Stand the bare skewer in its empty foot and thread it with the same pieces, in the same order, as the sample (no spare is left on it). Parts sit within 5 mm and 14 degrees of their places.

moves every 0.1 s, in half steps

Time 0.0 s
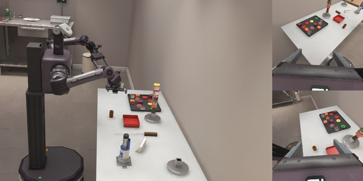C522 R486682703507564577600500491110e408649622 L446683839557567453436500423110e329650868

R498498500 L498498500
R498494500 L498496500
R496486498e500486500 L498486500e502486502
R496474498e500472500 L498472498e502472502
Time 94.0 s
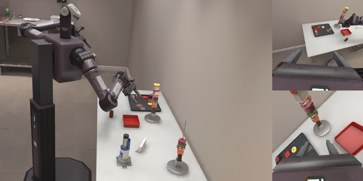C522 R524706732569572491457530415059e477679648 L415646829573567485480500402110e299612799

R485512605484488503500
R489514606480486503500
R497518604476484503500
R504526590474484505500
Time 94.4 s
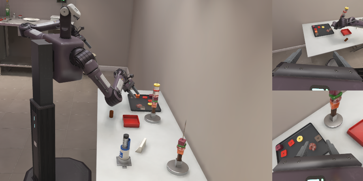C522 R522710756568572486466515407059e482681674 L415646829573567485480500402110e299612799

R511534567474486505500
R512534539482490503500
R511528515492496502500
R508518500498498502500
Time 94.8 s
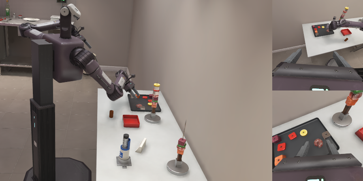C522 R524716767568571481472500404059e482678688 L415646829573567485480500402110e298612799

R504508494
R500502496
hold
hold
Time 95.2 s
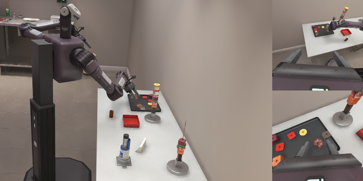C522 R525718767567571481473500404059e482678688 L415645829573567485479500402110e298612799

hold
hold
R502500494
hold
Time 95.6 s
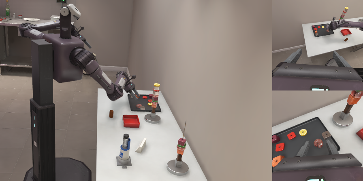C522 R525718767567571481472500404059e482678687 L415646829573567485479500402110e298612799

R500500496
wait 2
R508512494
R518526491
R523538489
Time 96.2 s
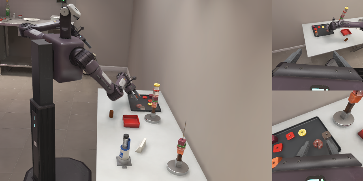C522 R526720766567571480472500404059e483678687 L415646829573567485479500402110e298612799

R522546491
R514546495
R506538496
R500528498
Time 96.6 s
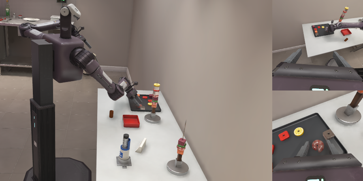C522 R530731765567571480472500404059e484677687 L415646829573567485479500402110e298612799

R500518498
R500508498
hold
hold
hold
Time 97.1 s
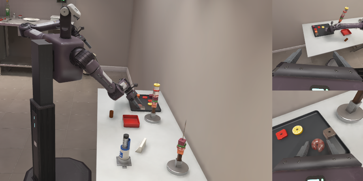C522 R531734765567571481472500404059e484677688 L415646829573567485479500402110e298612799

R500500496500500500497
R500500496500500500496
hold
R498498498
R498498498500500500497
hold
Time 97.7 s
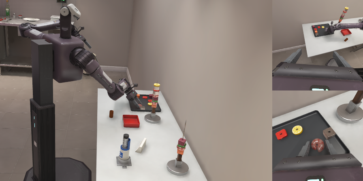C522 R530734765567571480472500404052e484677688 L415646829573567485479500402110e298612799

R500498498500500500497
hold
R500498498502500500497
hold
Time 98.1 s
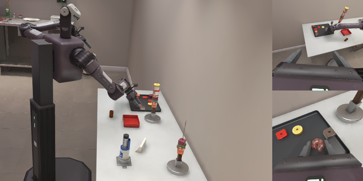C522 R530734765567571481472500404046e484677688 L415646829573567485479500402110e298612799

R500500496500500500497
hold
R500500498500500500497
hold
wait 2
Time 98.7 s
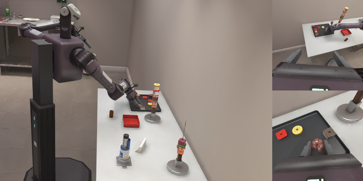C522 R531734765567571481472500404043e484677688 L415645829573567485479500402110e298612799

R498484496
R498466494
R499444484
R499424470498498500500
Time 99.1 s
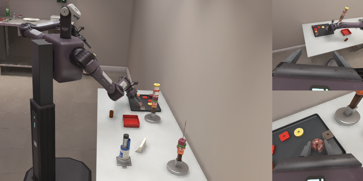C522 R530727764567571481473500404043e484678685 L415646829573567485479500402110e298612799

R498412452496498500500
R497412438494498500500
R500418426
R500422418494500500500
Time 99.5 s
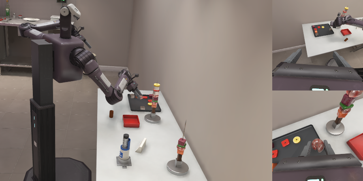C522 R530708751568571480474497403043e481681674 L415645829573567485479500402110e298612799

R500430410494498500500e483510439
R501436406494498500500
R501440404494498500500
R503442402494498500500
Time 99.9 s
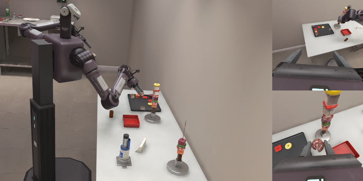C522 R530693732568570479476493403043e476684660 L415645829573567485479500402110e298612799

R503446400494500500500
R505450400494500502500
R507452398
R507456396496500500500
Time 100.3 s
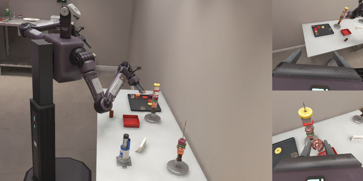C522 R531682710568570477477490403043e466686649 L415645829573567485479500402110e299612799

R507458396
R509460396496500500500
R511462396
R511464394498500500500
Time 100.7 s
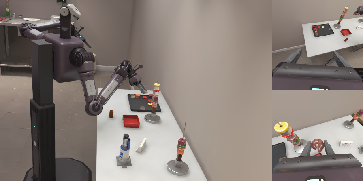C522 R533674690568569476478488403043e453690645 L415645828573567485479500402110e299612799

R513466393
R515466393498502500500
R517468395
R519472393
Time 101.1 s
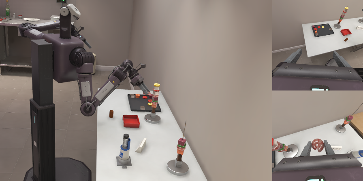C522 R536666667568569475478486403043e445695656 L415645829573567485479500402110e299612799

R521474393500502498500
R523474393500504498500
R525476395e578484576
R525478399502502500500e607464595
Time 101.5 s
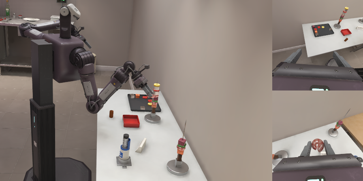C522 R540660643568569473476486404043e456695672 L415646829573567485479500402110e299612799

R527482401504504500500e620444574
R531482399e617434530
R535484398504504498500e597436487
R537484396506504498500e574444454
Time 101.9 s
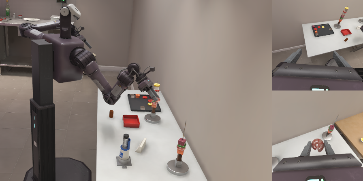C522 R546656622567569473474488404043e480681681 L415646829573567485479500402110e299612799

R539486396506506498500e557450433
R543488398506506498500e542456418
R549490400508506498500e527458405
R553494404508506498500e511460392
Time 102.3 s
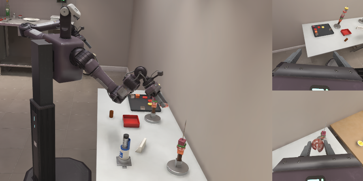C522 R557654596566570474469493405043e490671663 L415645828573567485479500402110e299612799

R556502417508508498500e491468389
R556508429510506498500
R546510452508504498500
R531510476
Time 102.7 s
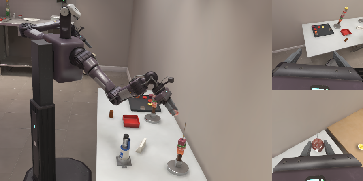C522 R568655580565572475465499406043e487665642 L415645828573567485479500402110e299612799

R516506493
R506502500
hold
hold
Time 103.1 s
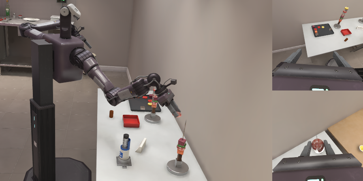C522 R570656579565572475465500406043e486665639 L415645828573567485479500402110e299612799

hold
hold
R498498504
R496496506
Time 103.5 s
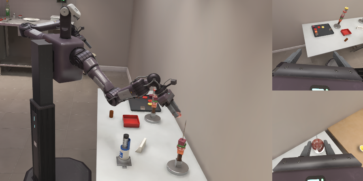C522 R570656579565572475465500406043e486665639 L415645828573567485479500402110e299612799

hold
hold
hold
R508498494
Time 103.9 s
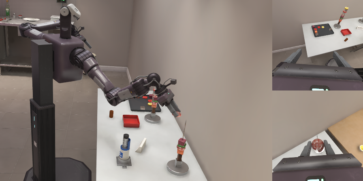C522 R571656579565572475465500406043e486665640 L415645828573567485479500402110e299612799

R522498491
R533500488
R537500486
R531500486
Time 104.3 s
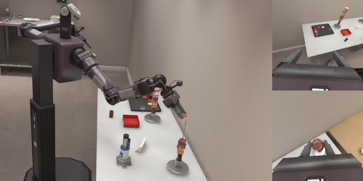C522 R577657577565572475465500406043e484661634 L415645828573567485479500402110e299612799

R523500489
R514498493
R508498496
R502504500
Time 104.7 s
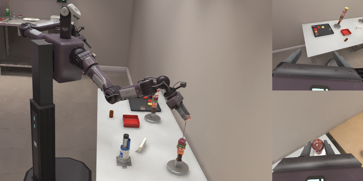C522 R582657575565572475465500406043e484658631 L415645828573567485479500402110e299612799

R498508500e490502492
R496512500
R496512500
hold
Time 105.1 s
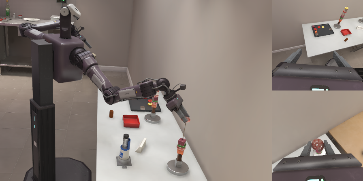C522 R582660575565572475465500406043e483659630 L415645828573567485479500402110e299612799

hold
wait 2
R496498500
R496506500
R498522500
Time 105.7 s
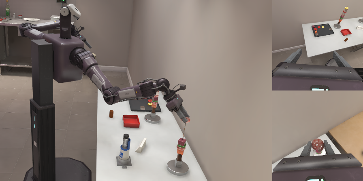C522 R582661575565572475465500406043e482660630 L415645828573567485479500402110e299612799

R498542500
R496562500
R496574500
R496578500
